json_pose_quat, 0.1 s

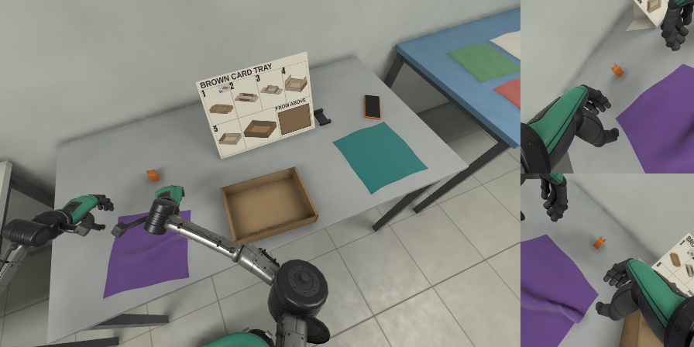R 596 -135 908, 3 0 -100, 100 4 3, 44, tips 15 17 124, 21 76 126, 4 76 125, -12 77 122, -28 79 110. L 651 69 907, 2 -1 -100, -92 39 -3, 44, tips 15 -18 124, 21 -76 125, 4 -76 125, -13 -77 121, -27 -78 110. Base. Camera 220 -313 1601, 49 -15 -86, -35 -94 -4
{"right": {"position": [0.596, -0.135, 0.908], "rotation": [0.010, 0.692, 0.722, 0.010], "gripper": 0.044, "thumb": [0.015, 0.017, 0.124], "index": [0.021, 0.076, 0.126], "middle": [0.004, 0.076, 0.125], "ring": [-0.012, 0.077, 0.122], "little": [-0.028, 0.079, 0.110]}, "left": {"position": [0.651, 0.069, 0.907], "rotation": [0.006, -0.551, 0.835, -0.012], "gripper": 0.044, "thumb": [0.015, -0.018, 0.124], "index": [0.021, -0.076, 0.125], "middle": [0.004, -0.076, 0.125], "ring": [-0.013, -0.077, 0.121], "little": [-0.027, -0.078, 0.110]}, "base": [0.000, 0.000, 0.000]}

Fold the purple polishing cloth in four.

{"right": {"position": [0.598, -0.136, 0.882], "rotation": [0.011, 0.700, 0.714, 0.010], "thumb": [0.015, 0.018, 0.124], "ring": [-0.012, 0.077, 0.121], "little": [-0.027, 0.079, 0.110]}, "left": {"position": [0.653, 0.066, 0.881], "rotation": [0.005, -0.552, 0.834, -0.011]}}
